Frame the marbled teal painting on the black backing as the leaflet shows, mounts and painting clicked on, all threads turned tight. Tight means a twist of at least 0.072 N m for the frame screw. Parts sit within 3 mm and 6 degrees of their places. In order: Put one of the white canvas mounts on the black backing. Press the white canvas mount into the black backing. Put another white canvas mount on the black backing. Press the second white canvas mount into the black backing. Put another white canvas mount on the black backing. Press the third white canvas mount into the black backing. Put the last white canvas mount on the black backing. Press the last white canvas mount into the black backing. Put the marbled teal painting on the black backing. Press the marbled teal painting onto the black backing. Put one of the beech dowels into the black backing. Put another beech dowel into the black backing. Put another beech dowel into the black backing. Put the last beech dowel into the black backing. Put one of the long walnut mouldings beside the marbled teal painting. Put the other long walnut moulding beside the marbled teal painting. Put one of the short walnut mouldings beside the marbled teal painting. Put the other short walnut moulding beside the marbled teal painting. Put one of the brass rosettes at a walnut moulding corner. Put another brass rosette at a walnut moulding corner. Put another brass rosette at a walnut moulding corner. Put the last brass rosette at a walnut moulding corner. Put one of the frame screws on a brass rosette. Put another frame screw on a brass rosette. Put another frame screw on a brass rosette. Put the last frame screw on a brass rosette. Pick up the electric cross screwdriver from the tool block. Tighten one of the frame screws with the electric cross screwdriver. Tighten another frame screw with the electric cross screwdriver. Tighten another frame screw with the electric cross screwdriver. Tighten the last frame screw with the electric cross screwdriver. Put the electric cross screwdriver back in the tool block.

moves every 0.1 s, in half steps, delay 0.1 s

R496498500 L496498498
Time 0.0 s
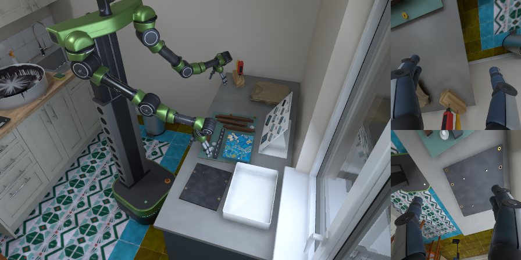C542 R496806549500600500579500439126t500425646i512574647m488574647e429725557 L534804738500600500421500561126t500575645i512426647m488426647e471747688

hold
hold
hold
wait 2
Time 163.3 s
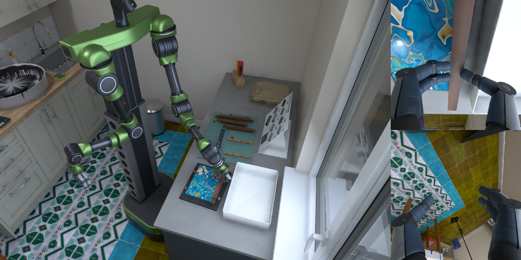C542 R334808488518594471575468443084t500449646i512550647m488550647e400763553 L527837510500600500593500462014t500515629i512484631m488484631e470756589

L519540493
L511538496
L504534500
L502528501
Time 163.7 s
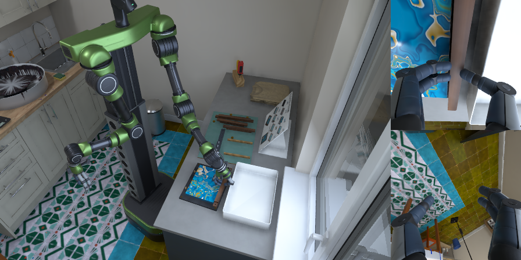C542 R334808488518594471575468443084t500449646i512550647m488550647e400763553 L530843509500600501593500462014t500515629i512484631m488484631e474753584

L498528504
L499526502
L498530504
L500526504
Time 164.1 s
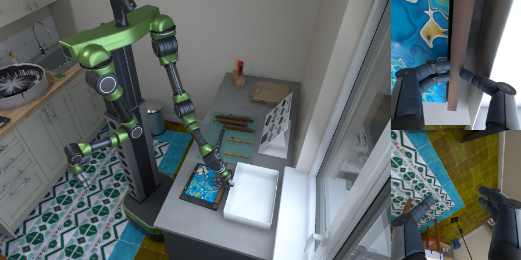C542 R334808488518594470575468443084t500449646i512550647m488550647e400763553 L529847509502600501593499462014t500515628i512484632m488484631e475752582

hold
hold
hold
hold
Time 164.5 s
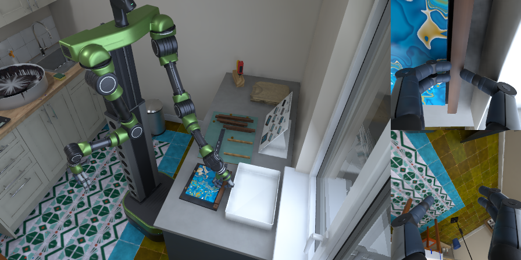C542 R334808489518594470575468443084t500449646i512550647m488550647e400763553 L530847509502600500593498462014t500515628i512484631m488484630e475751581

L498512504
L498510504
L498498504
L498484504
L498468504
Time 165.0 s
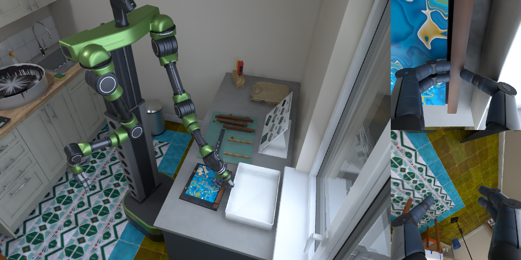C542 R334808488518594471575468443084t500449646i512550647m488550647e400763553 L530847509502600500593499462014t500515628i512484631m488484630e475751581

L499454502
L496448503
L496450503
L496464503
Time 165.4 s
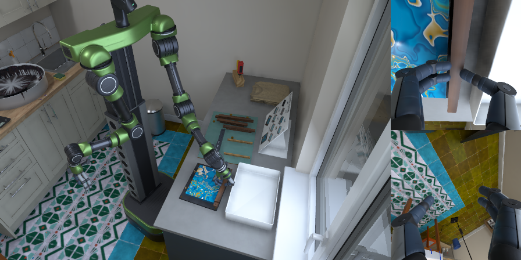C542 R334808488518594471575468443084t500449646i512550647m488550647e400763552 L530840509501600501593500462014t500515628i512484631m488484631e473754585

hold
Lt500493497i500506497
hold
hold
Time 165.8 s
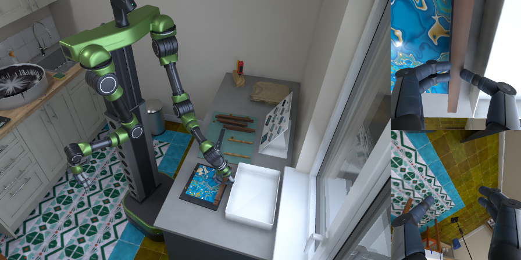C542 R334808488518594471575468443084t500449646i512550647m488550647e400763553 L530838509501600501593500462014t500515628i512484631m488484631e473754586

hold
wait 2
L500498504
hold
hold
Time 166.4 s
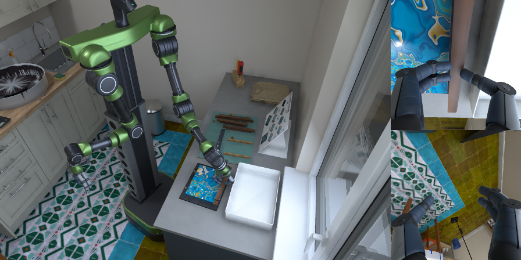C542 R334808488518594471575468443084t500449646i512550647m488550647e400763553 L530838509501600501593500462014t500515629i512484631m488484631e473755586

L500498504
hold
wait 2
L497512501503500499500
L498526499505502498500
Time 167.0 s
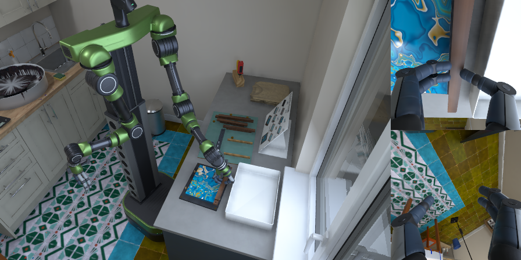C542 R334808488518594471575468443084t500449646i512550647m488550647e400763553 L530838509501600501593500462014t500515629i512484631m488484631e472755587

L498538499
L498540499504502497500
L497538501503500499500
L497532501
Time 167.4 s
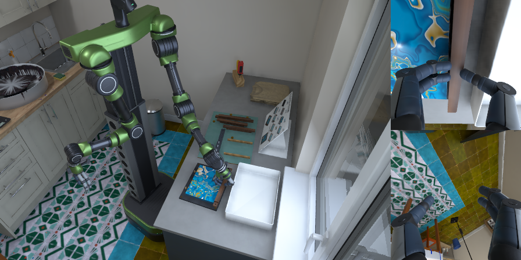C542 R334808488518594471575468443084t500449646i512550647m488550647e400763553 L530844509502600504592500461014t500515629i512484631m488484631e474752582

L499526502m500505498
L499524502
hold
hold
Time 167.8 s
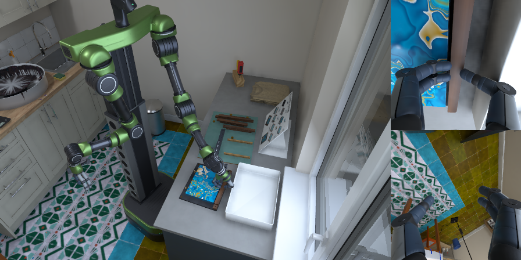C542 R334808488518594471575468443084t500449646i512550647m488550647e400763553 L530847509502600504592500462014t500515629i512484631m488484631e476750579

L500508504
hold
hold
hold
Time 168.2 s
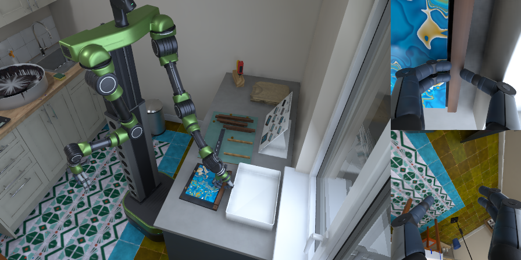C542 R334808488518594471575468443084t500449646i512550647m488550647e400763553 L529848509503600504592498461014t500515629i512484631m488484631e476750579

hold
hold
Lt500495497i500505497m500504498
Lt500498499i500502499m500501499
Lt500501500i500499500m500499500
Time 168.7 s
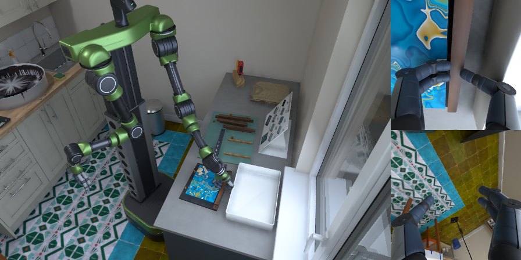C542 R334808488518594471575468443084t500449646i512550647m488550647e400763553 L530848509504600503592498461014t500516629i512484631m488484630e476750579

Lt500502500i500497500m500497500
Lt500503500
Li500497500
L500502504
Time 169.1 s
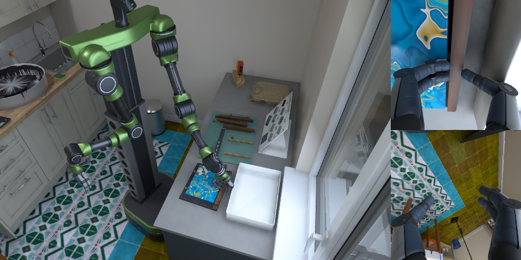C542 R334808488518594471575468443084t500449646i512550647m488550647e400763553 L529849508503600504592498462019t500518629i512482631m488482631e476750579

L500490504
L500478504
L500462504
L498454504
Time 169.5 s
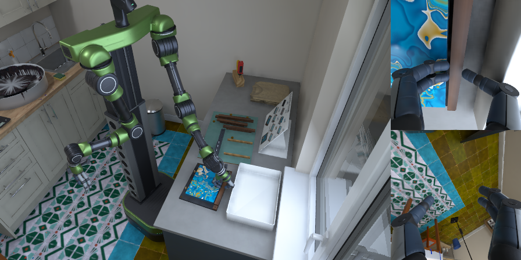C542 R335808488518594471575468443084t500449646i512550647m488550647e400763553 L530846509502600504592500462020t500519629i512481631m488481631e475751581

L498462504t500501500
hold
Li500501499
L499496502
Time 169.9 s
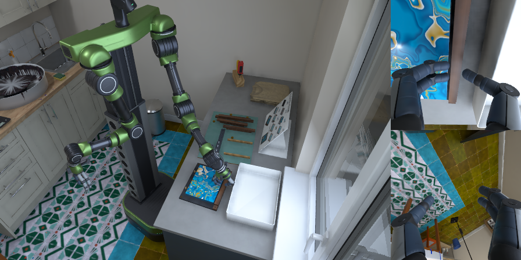C542 R334808488518594471575468443084t500449646i512550647m488550647e400763552 L529842509502600504592500462021t500519629i512481631m488481631e474753583

Lt500500501
hold
L499496506500498500500i500499500
L501488531500486500500
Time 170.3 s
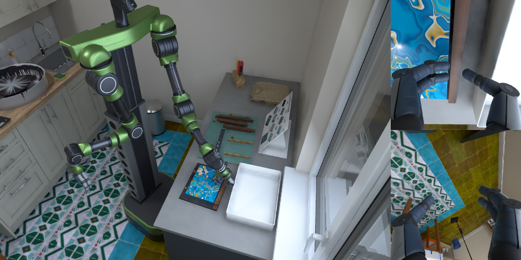C542 R334808488518594471575468443084t500449646i512550647m488550647e400763553 L530842509502600504592500462021t500520630i512482630m488481631e474753583

L503480563498474499500
L510478602498462499500
L515478628498456499500
L520484644500454500500
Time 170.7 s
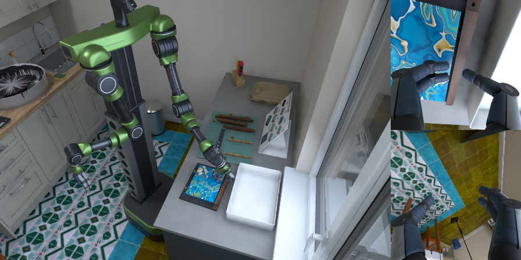C542 R334808488518594471575468443084t500449646i512550647m488550647e400763553 L530839518501600504597500475021t500520630i512481630m488481631e471756590

L524490651500456500500
L528496652500458500500
L530500653500460500500
L530502651500460500500
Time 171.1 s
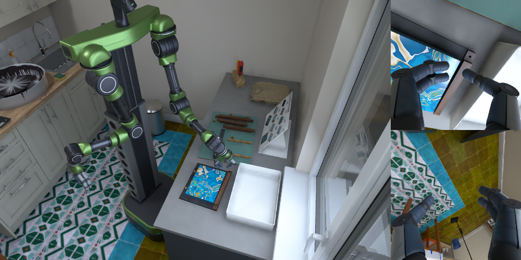C542 R334808488518594471575468443084t500449646i512550647m488550647e400763553 L535838544500600503600500501021t500520630i512481630m488481631e464763608

L530502653500460500500
L530502651498460499500
L530502651498460499500
L530502651501458498500
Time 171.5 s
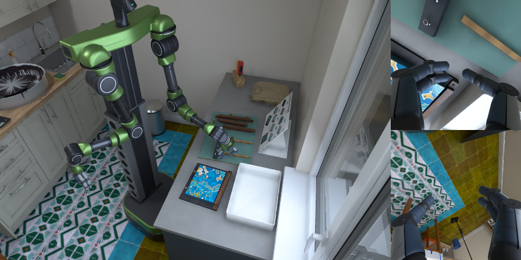C542 R334808488518594471575468443084t500449646i512550647m488550647e400763553 L540838565499600502598500520021t500520630i512481630m488481631e460765616

L530502651501456498500
L528500652501456498500
L529500651501456498500
L529500651500456500500
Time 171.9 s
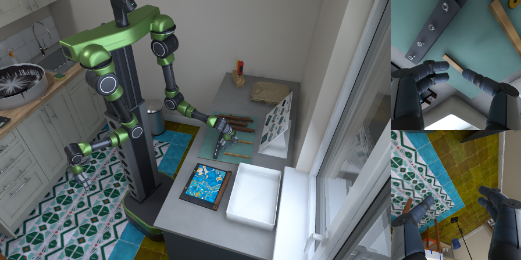C542 R335808488518594471575468443084t500449646i512550647m488550647e400763553 L545838588499600501591500542021t500520630i512481630m488481631e456765621

L530500651500456500500
L530500651500456500500
L530500651503456499500
L530500651503458499500
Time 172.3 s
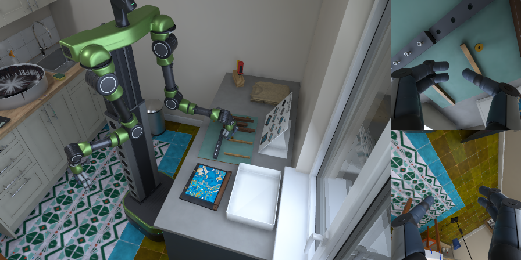C542 R334808488518594471575468443084t500449646i512550647m488550647e400763553 L550839614499600500577501564021t500520630i512481630m488481631e456765623

L530500651503458499500
L532500652501460498500
L531500654501460498500
L531500654501460498500
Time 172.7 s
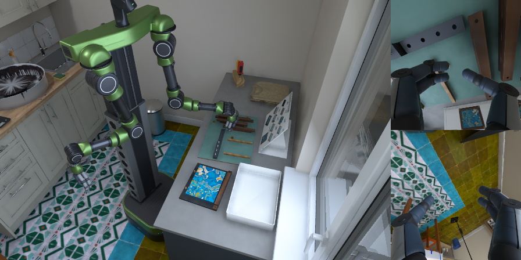C542 R335808488518594471575468443084t500449646i512550647m488550647e400763553 L555839635499600500563501578021t500520630i512481631m488481631e459765624

L530500651503458499500
L531500650503458499500
L530500647503458499500
L527500630501460498500
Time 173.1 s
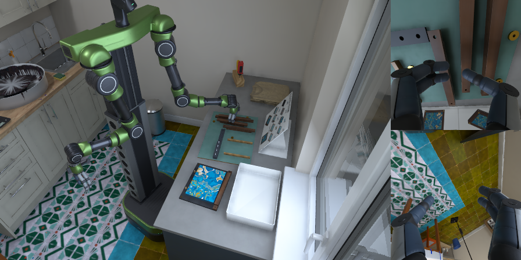C542 R335808489518594471575468443084t500449646i512550647m488550647e400763553 L561839661500600500541501591021t500520630i512481631m488481631e471763629

L522498608500464500500
L513498570
L506498538502486501500
hold
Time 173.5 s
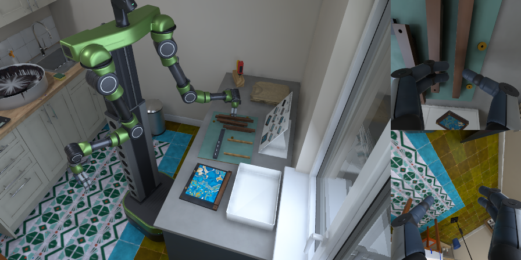C542 R335807489517594470575468443084t500449646i512550647m488550647e400763553 L564839675500600499526501596021t500520630i512481630m488481631e480761634

hold
hold
hold
hold
hold
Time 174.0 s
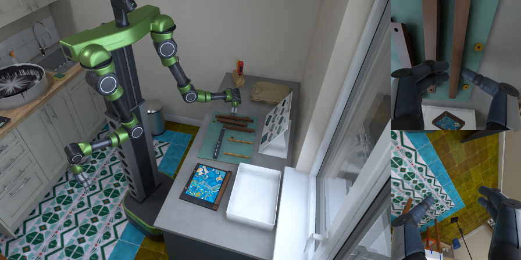C542 R335808489517594470575468443084t500449646i512550647m488550647e400763553 L564839675500600500525500597021t500520630i512481630m488481631e480760634

L498498499
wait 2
L498512499
L498528499501500498500
L498542499
L498546499
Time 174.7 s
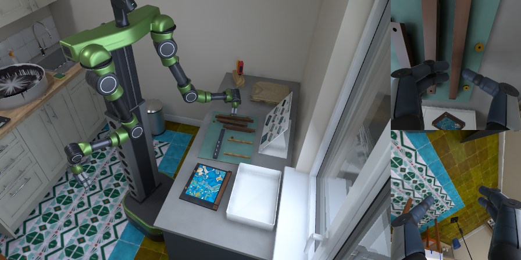C542 R335808489517594471575468443084t500449646i512550647m488550647e400763553 L564841675500600500525500597021t500520630i512481630m488481631e480760634

L498540499
L498532499
hold
L497508501
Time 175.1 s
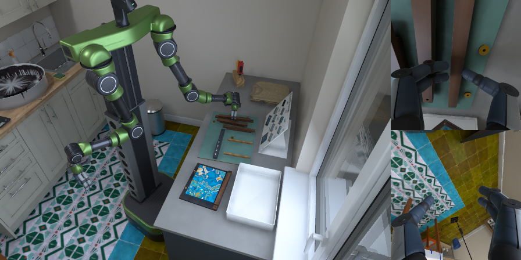C542 R335808489517594470575468443084t500449646i512550647m488550647e400763553 L564848675500600500525500597021t500520630i512481631m488481631e483759635

L497502501
hold
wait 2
Lt500494500i500505500m500505500
hold
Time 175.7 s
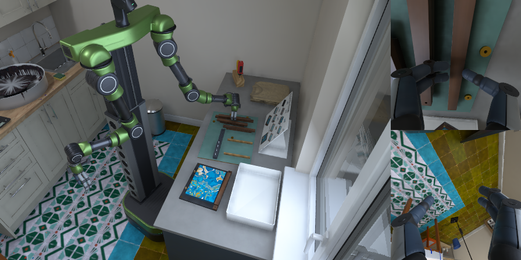C542 R335808489517594470575468443084t500449646i512550647m488550647e400763553 L564849675500600500525500597021t500520630i512481630m488482631e483759635

Lt500499500i500505500m500505500
Li500502500m500501500
Lt500497498i500502499m500502499
Lt500493497i500503498m500504498
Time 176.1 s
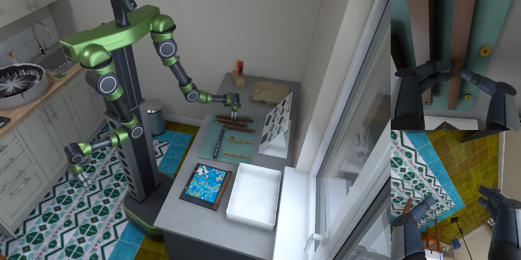C542 R335808489517594471575468443084t500449646i512550647m488550647e400763553 L564849675500600500525500597016t500517630i512484631m488484631e483759635

Lt500491496i500505497m500505497
hold
Lm500506497
L498498499
L498496499
hold
L498494499
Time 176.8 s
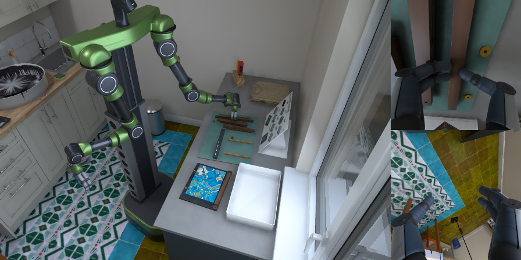C542 R335808489517594470575468443084t500449646i512550647m488550647e400763553 L564849675500600500525500597014t500515629i512484631m488484631e483759635

L498492499
L497484501
L497474501
L497464501
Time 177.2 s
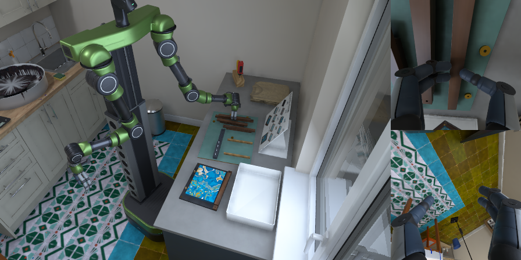C542 R335808489517594470575468443084t500449646i512550647m488550647e400763553 L564847675500600500525500597014t500515629i512484631m488484631e482760634

L498452499
L498456499
L498468499
hold
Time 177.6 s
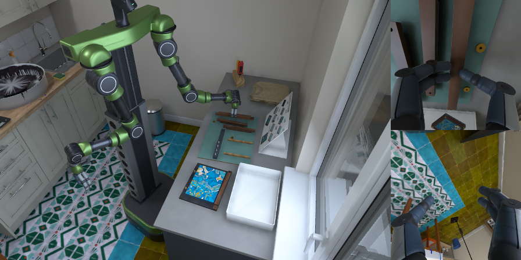C542 R335808489517594470575468443084t500449646i512550647m488550647e400763553 L564841675500600500525500597014t500515629i512484631m488484631e480760634

hold
hold
hold
L489478481500516500500
L479462459500532500500
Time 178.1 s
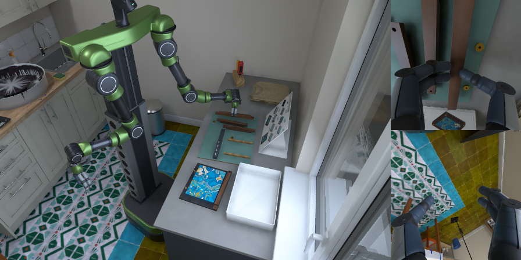C542 R335808489517594470575468443084t500449646i512550647m488550647e400763553 L564840675500600500527500596014t500515629i512484631m488484631e479761633

L462454427500544500500
L448458400500546500500
L436468382498544499500
L432478373498542499500
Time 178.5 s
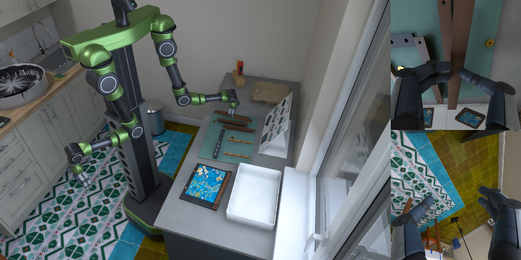C542 R335808489517594470575468443084t500449646i512550647m488550647e400763553 L557834661500600500548500588014t500515629i512484631m488484631e465764628

L433486371498538499500
L433490371500536500500
L433494369500534500500
L432496368497534501500
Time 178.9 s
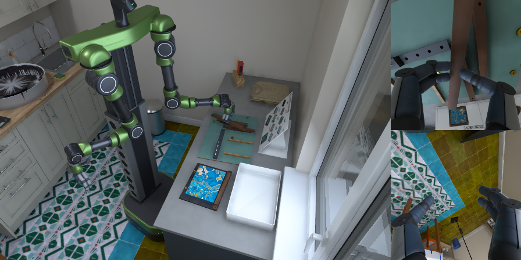C542 R335808488517594471575468443084t500449646i512550647m488550647e400763553 L547832641501600501565499576014t500515629i512484631m488484631e449765625

L431498370497534501500
L429498369497536501500
L428498371497536501500
L428498371497536501500
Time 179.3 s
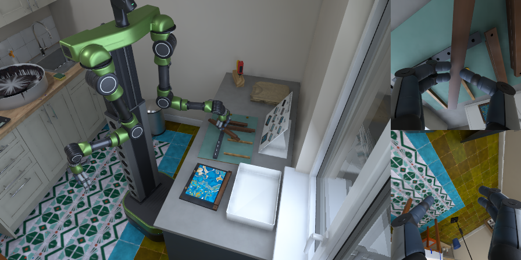C542 R334808488517594471575468443084t500449646i512550647m488550647e400763553 L536831621500600501578499562014t500515629i512484631m488484631e438765627

L427498373497536501500
L425498372497538501500
L425498374497538501500
L422498375498538499500
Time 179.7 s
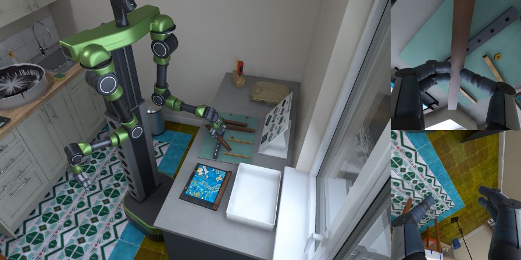C542 R334808488517594471575468443084t500449646i512550647m488550647e400763553 L524831601500600500589500545014t500515629i512484631m488484631e434763634

L419498376499538502500
L417498377497538501500
L417496377497538501500
L416496379497536501500
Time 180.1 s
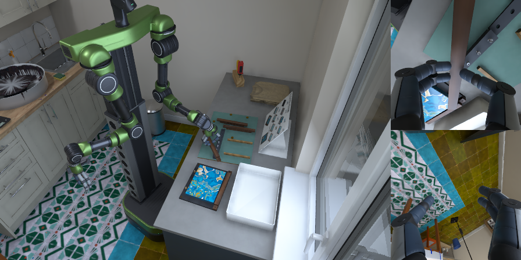C542 R334808488518594471575468443084t500449646i512550647m488550647e400763553 L512831582501600500597499526014t500515629i512484631m488484631e437763640

L413496380499536502500
L410496380499536502500
L410498380499536502500
L408498381499536502500
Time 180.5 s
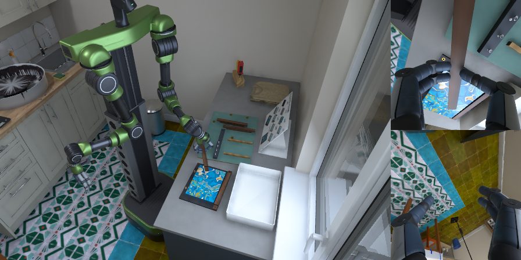C542 R334808488517594471575468443084t500449646i512550647m488550647e400763553 L498830563501600501600499507014t500515629i512484631m488484631e444764639

L407500383499538502500
L407504383497540501500
L409510384497542501500
L411518389499544502500
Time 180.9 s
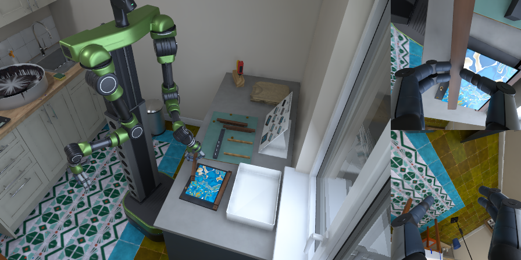C542 R334808488517594471575468443084t500449646i512550647m488550647e400763553 L486831548501600501599499489014t500515629i512484631m488484631e448765634

L424530409499544502500
L442538431499540502500
L464532459499528502500t500492495i500505498
hold
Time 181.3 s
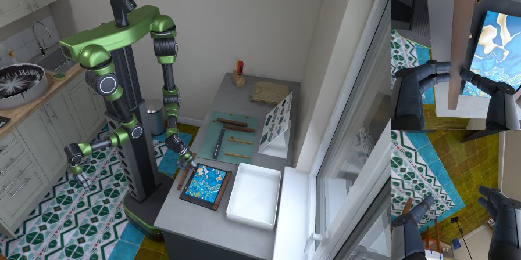C542 R334808488518594471575468443084t500449646i512550647m488550647e400763553 L474836533501600501594500465014t500515629i512484631m488484631e451765624

L494506493497508501500
hold
hold
hold
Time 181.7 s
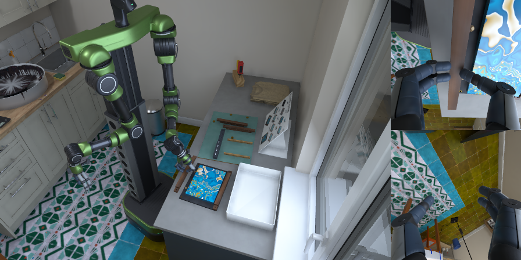C542 R334808488518594471575468443084t500449646i512550647m488550647e400763553 L473837532500600500592500462014t500515629i512484631m488484631e451765624

L511508496
L521516492
L529524489499498502500
L532528489
